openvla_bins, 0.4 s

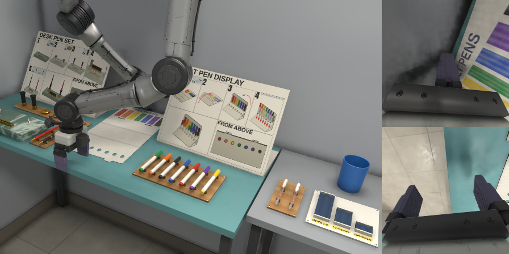R -372 100 1145, -9 90 42, 36 -36 86, 94. L -184 -94 1585, 15 49 86, -34 84 -42, 0. Base. Camera 689, 7 -88 -46

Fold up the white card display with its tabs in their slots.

128 128 128 128 128 128 255 123 141 124 102 122 136 0 128 128 128
